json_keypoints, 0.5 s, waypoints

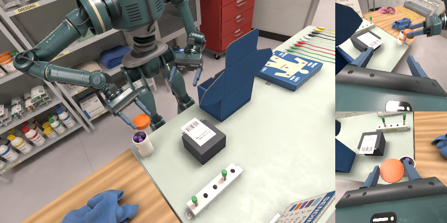R 459 -302 946, 74 20 -64, 26 -97 0, 65. L 435 -74 977, 44 -80 -41, -87 -49 0, 94. Base. Camera 940 -400 1414, -66 29 -70, 57 80 -20
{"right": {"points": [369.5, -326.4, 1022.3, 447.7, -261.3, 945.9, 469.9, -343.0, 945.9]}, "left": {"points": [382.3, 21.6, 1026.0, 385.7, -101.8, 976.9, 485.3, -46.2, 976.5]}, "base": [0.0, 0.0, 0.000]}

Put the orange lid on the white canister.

{"right": {"points": [404.5, -363.6, 1000.3, 483.8, -302.4, 924.0, 503.7, -376.0, 923.8]}, "left": {"points": [383.0, 22.1, 1025.1, 386.4, -101.3, 975.9, 486.0, -45.7, 975.5]}, "base": [0.4, -0.2, 0.000]}
